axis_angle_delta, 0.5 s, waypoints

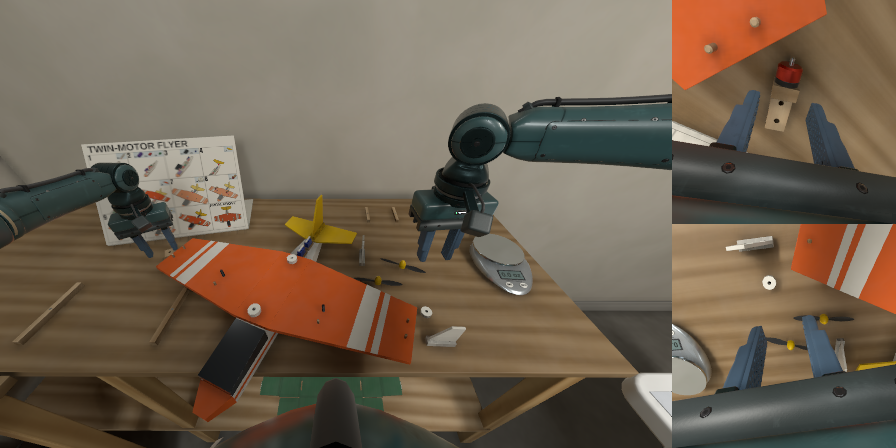R 412 -179 197, 1 -1 -100, -8 100 -1, 36. L 561 466 63, 0 0 -100, -50 87 0, 46. Base. Head 0 38. Camera 116 0 494, 79 0 -62, 0 -100 0

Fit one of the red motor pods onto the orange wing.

right position: -2.9 -9.1 1.5; rotation: 0.00 0.06 1.00 12.4
left position: 0.0 0.0 -0.5; rotation: 0.64 -0.67 0.39 0.1
base: 0.0 0.0 0.0
